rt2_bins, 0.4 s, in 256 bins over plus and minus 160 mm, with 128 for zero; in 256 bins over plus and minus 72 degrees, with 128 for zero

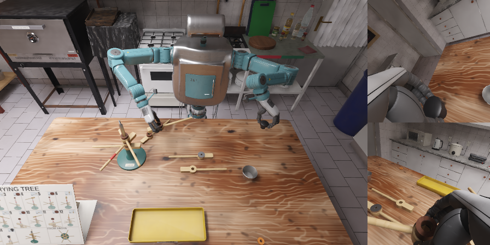R 516 -205 193, -10 45 -89, 98 20 -1, 37, tips 15 21 124, 22 73 125, 4 72 125. L 529 335 292, 0 0 -100, -50 -87 0, 33, tips 16 -22 124, 21 -70 125, 4 -68 125. Base. Camera 1215 3 979, -68 -7 -73, -11 99 0

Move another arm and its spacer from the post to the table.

0 124 167 63 128 128 128 196 128 128 128 128 128 128 128 128 128 128 128 128 128 128 128 209 128 128 128 128 128 128 128 128 128 128 128 128
